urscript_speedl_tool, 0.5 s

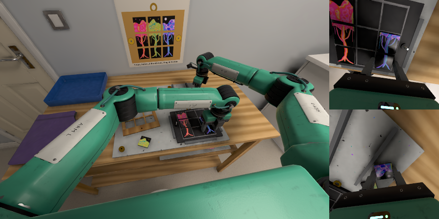R 213 528 626, -2 100 -1, 55 2 84, 49. L 222 518 327, -2 100 -1, 99 2 17, 55. Base. Head -10 49. Camera 554, 0 75 66, 100 0 0

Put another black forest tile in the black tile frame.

speedl(in_tool([-0.023, -0.043, -0.097, 0.00, 0.00, -0.59]), a=5) # right
rq_move(165) # right
speedl(in_tool([-0.002, -0.098, -0.081, 0.00, 0.01, 0.61]), a=5) # left
rq_move(121) # left
set_base([0.000, 0.000, 0.000])
set_head([0.00, 0.00])
